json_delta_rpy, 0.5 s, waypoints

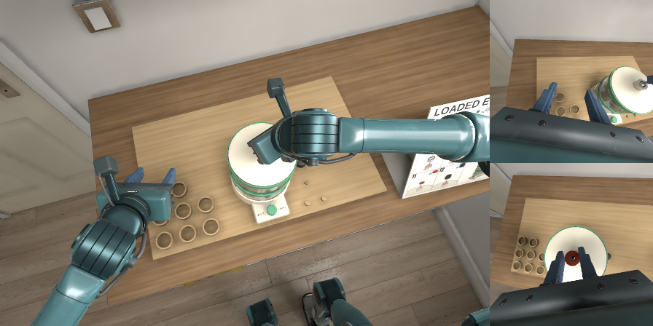R 537 33 1145, 47 17 -87, 34 -94 -1, 27. L 517 263 1157, 69 -22 -69, -31 -95 -1, 54. Base. Camera 293 134 1682, 35 -8 -93, -28 -96 -2

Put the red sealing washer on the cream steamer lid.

{"right": {"position": {"x": 0.2, "y": 0.0, "z": -16.7}, "rotation": {"roll": 0.0, "pitch": 0.0, "yaw": 0.5}, "grip": 0.00}, "left": {"position": {"x": 0.0, "y": 0.1, "z": 0.0}}}
